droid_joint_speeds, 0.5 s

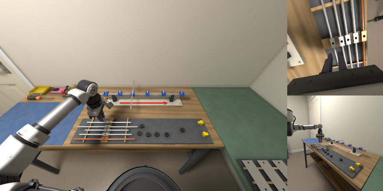R joints -90 89 83 115 88 96 66, 615 242 865, 1 -1 -100, -100 1 -1, 16. Torso joints 570. Base. Head 0 42. Camera 254 0 1368, 74 0 -67, 0 -100 0

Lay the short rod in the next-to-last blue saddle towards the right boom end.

[-0.01, -0.07, 0.11, 0.02, 0.11, -0.08, 0.00, 0.85, 0.000, 0.000, 0.000, 0.000, 0.00, 0.00]
